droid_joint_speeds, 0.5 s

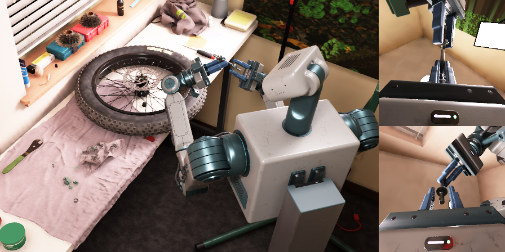R joints 23 -5 92 122 -77 -127, 578 -41 313, -5 78 62, -55 50 -67, 30. L joints 28 -6 98 105 -80 -62, 575 8 344, -6 -91 40, 99 -1 11, 8. Torso joints 917. Camera -786 614 1435, 68 -25 -69, -29 -96 5

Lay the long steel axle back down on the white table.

[0.00, 0.00, 0.00, 0.00, 0.00, 0.00, 0.78, 0.00, 0.00, 0.00, 0.00, 0.00, 0.00, 1.00, 0.000]
